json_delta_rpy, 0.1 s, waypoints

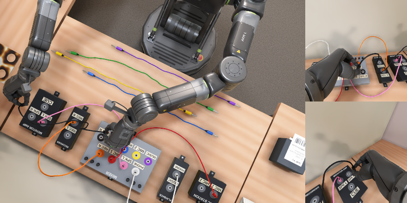R 783 -369 184, 51 22 -83, 50 -86 8, 0, tips 15 36 124, 16 58 125, 7 45 63, -10 43 56, -22 42 51. L 739 -33 214, 13 -52 -85, -97 -22 -1, 1, tips 15 -35 124, 16 -58 126, 7 -45 63, -10 -43 56, -22 -42 51. Base. Camera 659 100 1150, -10 -4 -99, -44 90 1

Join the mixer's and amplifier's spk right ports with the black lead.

{"right": {"position": {"x": 43.3, "y": -4.1, "z": -50.0}, "rotation": {"roll": 5.2, "pitch": -3.7, "yaw": -3.6}, "thumb": {"thumb_x": 1.3, "thumb_y": 13.2, "thumb_z": -4.4}, "index": {"index_x": 2.5, "index_y": -13.2, "index_z": -4.5}, "middle": {"middle_x": -0.1, "middle_y": 0.2, "middle_z": 0.7}, "ring": {"ring_x": -0.1, "ring_y": 0.1, "ring_z": -0.3}, "little": {"little_x": 0.5, "little_y": -0.5, "little_z": 0.6}}, "left": {"position": {"x": 38.3, "y": -30.7, "z": -70.7}, "rotation": {"roll": -6.5, "pitch": -0.9, "yaw": 1.1}, "grip": 0.00, "thumb": {"thumb_x": 2.0, "thumb_y": -10.5, "thumb_z": -3.0}, "index": {"index_x": 1.5, "index_y": 10.3, "index_z": -2.9}, "middle": {"middle_x": 0.0, "middle_y": -0.1, "middle_z": 0.0}, "ring": {"ring_x": -0.1, "ring_y": -0.2, "ring_z": -0.3}, "little": {"little_x": 0.3, "little_y": 0.0, "little_z": 0.4}}, "base": {"forward": -0.1, "left": -0.2, "turn_left": 0.0}}
